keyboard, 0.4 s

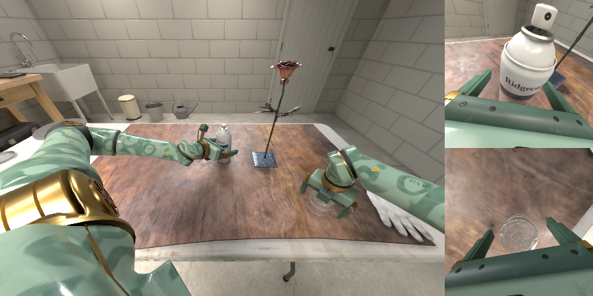R 333 453 281, 16 98 13, 64 0 -77, 110. L 12 400 523, 66 36 66, 71 0 -71, 110. Camera 1226, 0 62 78, 100 0 0

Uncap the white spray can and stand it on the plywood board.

R> a4 r15 s2 L> a15 f4 s11 k1 q1
